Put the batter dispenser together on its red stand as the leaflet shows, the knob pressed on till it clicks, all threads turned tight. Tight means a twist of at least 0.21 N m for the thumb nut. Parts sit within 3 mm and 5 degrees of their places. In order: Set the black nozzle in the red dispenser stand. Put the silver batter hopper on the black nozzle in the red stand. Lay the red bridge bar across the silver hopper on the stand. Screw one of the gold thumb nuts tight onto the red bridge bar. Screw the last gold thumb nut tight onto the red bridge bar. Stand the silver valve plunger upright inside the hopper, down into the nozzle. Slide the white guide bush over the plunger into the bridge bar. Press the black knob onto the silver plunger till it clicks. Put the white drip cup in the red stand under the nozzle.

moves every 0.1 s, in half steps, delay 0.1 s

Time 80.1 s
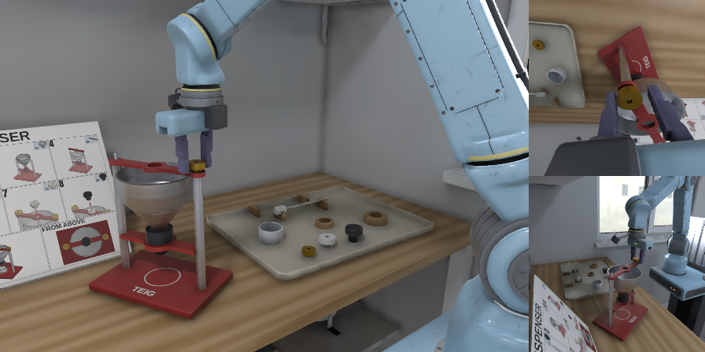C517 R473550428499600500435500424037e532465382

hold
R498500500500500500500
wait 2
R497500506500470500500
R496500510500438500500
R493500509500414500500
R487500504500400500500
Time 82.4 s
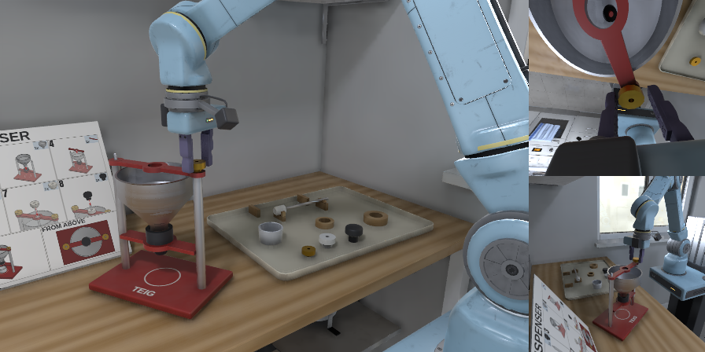C517 R469550421499600500535500594037e539466396

R516500498500394500500
R516500502500396500500
R514500504500398502500
R513500506500396502500
R513500510502396500500
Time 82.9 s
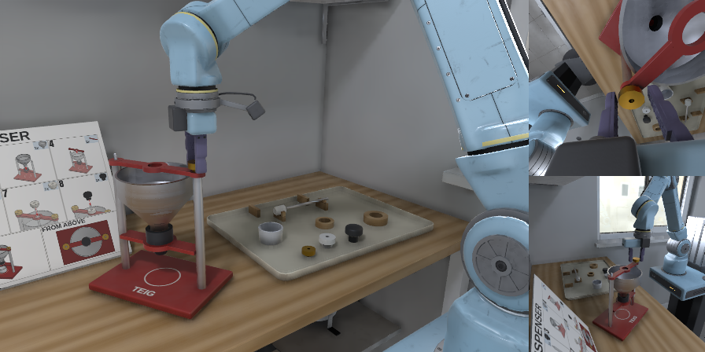C517 R473550421499600500448500586037e544465399

R510500514502394500500
R508500513500398500500e515508533
R506500515500396500500
R502500516500396500500
R496500516500398500500
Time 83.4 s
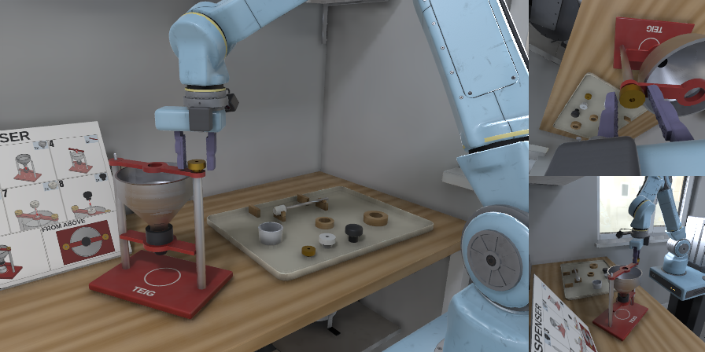C517 R475550425499600500400499502037e548467407

R494500513500402500500
R492500511500414500500
R491500505500432500463
hold
R500500498500506500500
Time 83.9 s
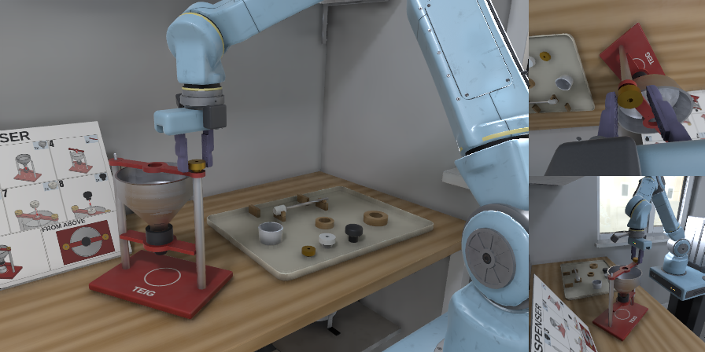C517 R473550428499600500427500432029e549471415

R503500494500538500500
R505500493498564500500
R504500490498584500500
R504500488500596500500
R502500488500602500500
